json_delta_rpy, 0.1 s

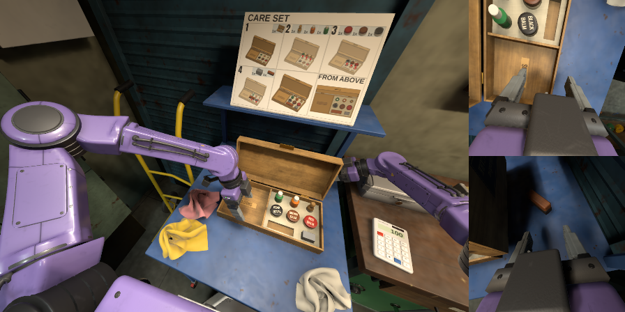R 663 -229 886, 14 79 -60, 99 -17 0, 64. L 397 63 918, -3 -34 -94, -100 9 0, 80. Base. Camera 127 23 1412, 70 20 -69, 27 -96 0

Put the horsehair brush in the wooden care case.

{"right": {"position": {"x": 1.2, "y": 11.2, "z": -3.9}}}
